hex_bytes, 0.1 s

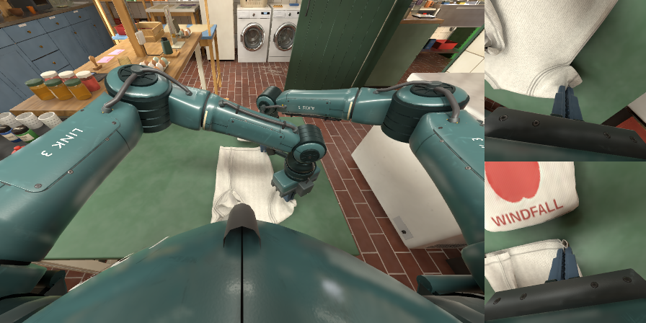R 84 446 440, 3 100 8, 100 -3 0, 3. L 137 432 229, 4 100 -2, 89 -3 45, 3. Base. Head 0 50. Camera 474, 0 77 64, 100 0 0

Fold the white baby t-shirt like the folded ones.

8047E37E17C881C7FCF5781D7AB7A67CE7CA865FFF800800800800800
